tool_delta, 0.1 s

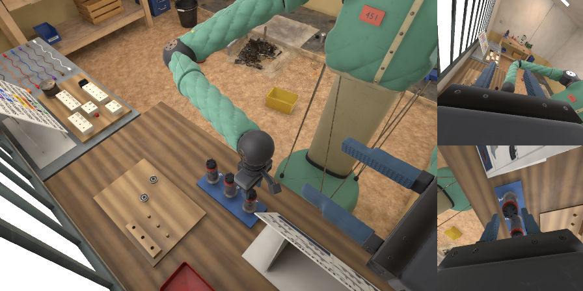R 64 723 387, 0 100 0, -69 0 -72, 47. L 113 251 153, -65 10 75, 71 -26 65, 60. Base. Camera 888, -4 79 61, 100 5 0

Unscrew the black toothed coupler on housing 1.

R499499516 L500500500 B500500500
